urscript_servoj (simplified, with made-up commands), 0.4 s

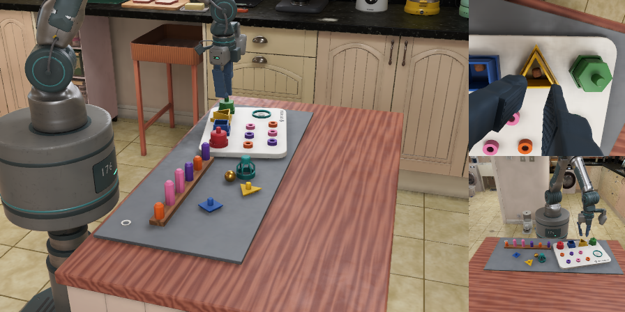R joints -23 20 114 4 44 27, 469 197 120, 1 6 -100, 12 99 6, 22. Torso joints 164. Base. Camera 858 -1307 669, -21 87 -44, 97 23 0
servoj([-0.3965, 0.3410, 1.9934, 0.0727, 0.7741, 0.4637])
rq_move(193)
set_torso([0.164])
set_base([0.000, 0.000, 0.0000])

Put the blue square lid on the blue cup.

servoj([-0.1820, 0.3290, 2.0285, 0.0573, 0.7683, 0.2594])
rq_move(181)
